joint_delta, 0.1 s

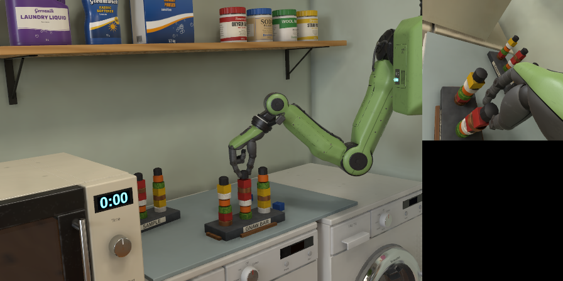R joints 18 -2 116 -97 -4, 531 -139 182, 0 0 -100, 100 6 0, 6, tips 2 31 125, 27 59 125, 7 45 69, -10 42 61. Torso joints 824. Base. Camera 587 1205 508, 3 -99 -17, -100 -2 -5

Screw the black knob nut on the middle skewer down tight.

R500499500500500495t513508497i493493497m500500500r500500500
